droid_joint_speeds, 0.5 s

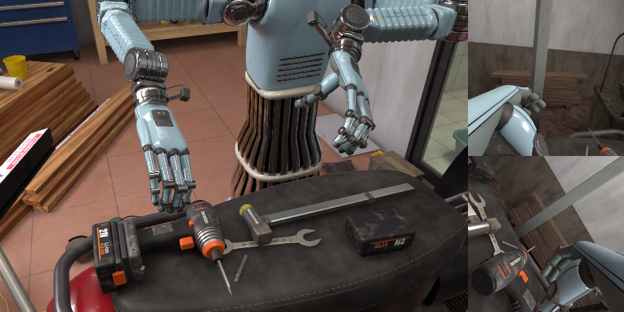R joints -16 94 14 103 71 -32 6, 523 -503 115, 4 -29 -95, 99 16 0, 80, tips 16 41 127, 25 137 127, 6 138 127, -11 139 122, -27 141 106. L joints 93 31 -71 108 33 -65 126, 553 -211 217, -6 -70 -71, -100 5 3, 108, tips 16 -11 120, 25 -170 118, 7 -170 118, -11 -171 113, -28 -167 90. Torso joints 306. Camera 1139 -595 598, -78 29 -55, 35 94 0

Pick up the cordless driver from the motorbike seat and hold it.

[0.63, -0.09, -0.65, -0.17, -0.14, 0.04, -0.05, 0.26, 0.000, 0.000, 0.000, 0.000, 0.000, 0.000, 0.000, 0.000, 0.000, 0.000, 0.000, 0.000, 0.000, 0.000, 0.000, -0.39, -0.16, 0.02, -0.17, -0.58, 0.39, 0.34, 0.00, 0.000, 0.000, 0.000, 0.000, 0.000, 0.000, 0.000, 0.000, 0.000, 0.000, 0.000, 0.000, 0.000, 0.000, 0.000, 0.001]
